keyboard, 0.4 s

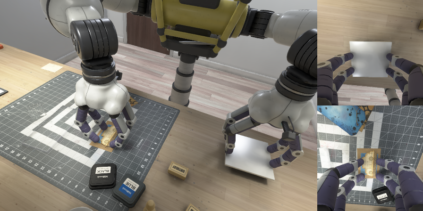R -131 510 415, 0 100 0, 96 0 -28, 40, tips 29 -33 234, 29 33 234, -29 33 234, -29 -32 234. L 354 479 364, -1 100 0, -95 -1 30, 115, tips 29 69 235, 29 -72 235, -29 -72 234, -29 73 234. Camera 537, 6 66 75, 100 -9 0

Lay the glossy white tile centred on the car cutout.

R> a1 r16 z3 index 0 0 -1 ring 0 -2 1 L> x15
